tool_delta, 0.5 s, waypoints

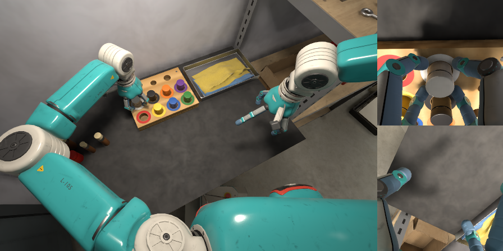R 253 471 242, 0 100 1, -28 -1 96, 92, tips 0 -53 123, 96 0 108, 0 52 123, -96 0 109. L -177 587 358, 1 100 1, -94 1 33, 44, tips 0 29 123, 28 0 123, 0 -29 123, -29 0 123. Base. Camera 642, 3 91 40, 100 -4 0

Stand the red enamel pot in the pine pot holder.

R500500500500500500501t500500500i500500500m500500500r499500499 L500500488500500500504t500502500i503500500m500498500r498500500 B500500500
